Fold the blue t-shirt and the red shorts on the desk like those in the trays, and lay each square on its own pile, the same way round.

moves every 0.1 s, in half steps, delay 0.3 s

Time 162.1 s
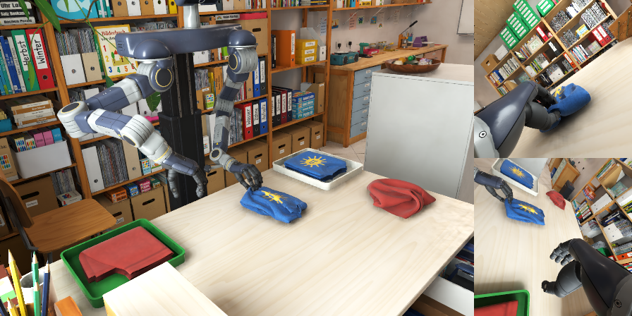C523 R459625487500600500597500523050t515514625i521579626m504579625r487580622l472581609e369577527 L508671576546572448452569554018t516467624i521434627m503435626r486433623l470431611e476611685

L495500507502500504500m500499500
R501502506 L495500507504500503500
R501502506 L495500507504500503500
R502504508 L494498510505500504500
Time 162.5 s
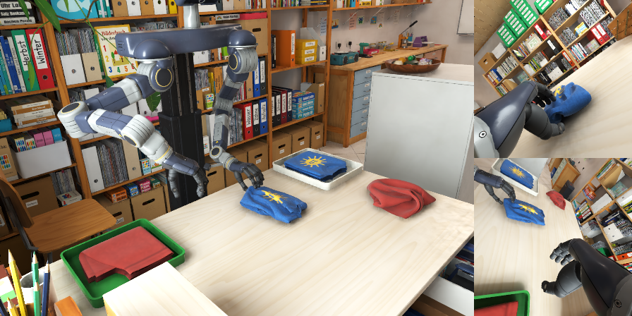C523 R459626488500600500597500523050t515514625i521579626m504579625r487580622l472581609e369577528 L507670576544574450451567556050t515486624i521421625m504421626r487420622l472418610e475610686

R502504508 L491496514506500506500
R505504509 L490496519507500505500
R507506510499498498500 L486494521508500507500e470484498
R508508511 L489492522509500509500
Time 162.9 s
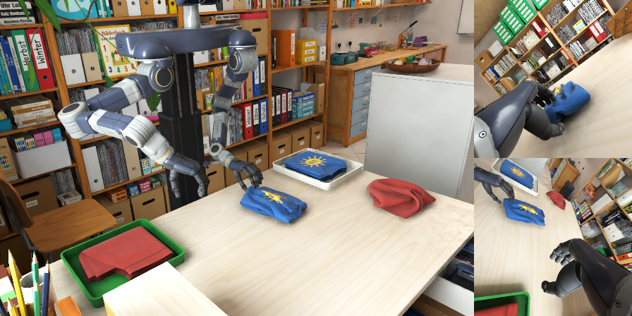C523 R460626489500600500597500523050t515514625i521579626m504579625r487580622l472581609e369577528 L506670578542577452449563558050t515486624i521421625m504421626r487420622l472418610e473608688

R509508513501498497500 L492490518508500507500
R510508515501498497500 L499488514508500507500
R512510514501496497500 L507484510508502507500
R515510515 L514480509509508509500
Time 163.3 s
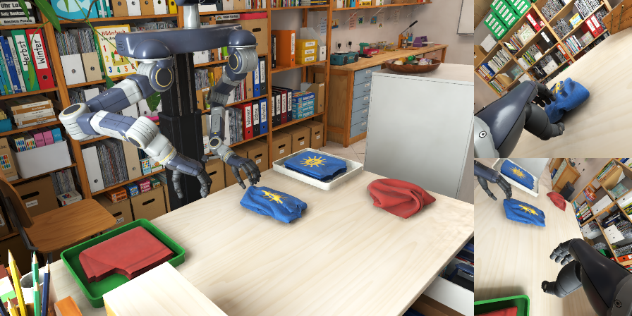C523 R461627490501600500597499524050t515514625i521579626m504579625r487580622l472581609e370578527 L504668582537582457446557562050t515486624i521421625m504421626r487420622l472418610e468603691

R517510516501496497500 L515476508509512509500
R518510517501494497500 L519474510509516509500
R519512519501494497500e535506468 L523472513511520508500
R521514518501496497500e537504467 L524470510510522506500
